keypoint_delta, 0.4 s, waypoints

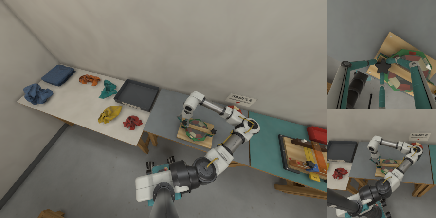R 174 911 388, 0 100 0, 95 0 -32, 33, tips 0 -23 198, 20 9 198, -19 14 199. Base. Camera 1043, 0 87 50, 100 0 0

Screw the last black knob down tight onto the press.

R505500503543500521455501480t500506499i491500498m508491497 B500500500
